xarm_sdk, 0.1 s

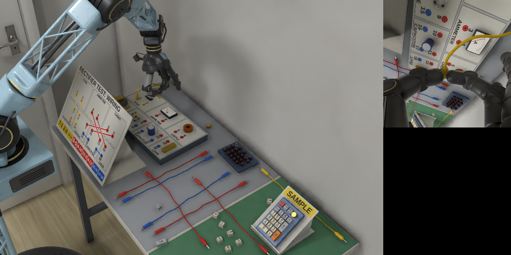R 709 69 184, -9 -21 -97, 96 25 -14, 3, tips 0 -18 159, 30 95 177, 0 9 160, -30 95 177. Base. Camera -204 -1207 1358, 49 58 -65, 76 -64 1
arm.set_servo_cartesian([708.6, 68.9, 183.7, -171.8, 10.3, 106.2])
arm.set_gripper_position(17)
arm.move_thumb(0.0, -17.7, 158.7)
arm.move_index(30.3, 94.8, 176.5)
arm.move_middle(0.0, 8.7, 160.4)
arm.move_ring(-30.3, 94.8, 176.5)
base.move(0.0, 0.0, 0.0)

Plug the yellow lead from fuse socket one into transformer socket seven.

arm.set_servo_cartesian([708.8, 102.0, 209.5, -170.7, 2.2, 112.7])
arm.set_gripper_position(0)
arm.move_thumb(0.0, 1.8, 145.0)
arm.move_index(30.3, 95.1, 176.5)
arm.move_middle(0.0, -20.2, 138.4)
arm.move_ring(-30.3, 95.0, 176.5)
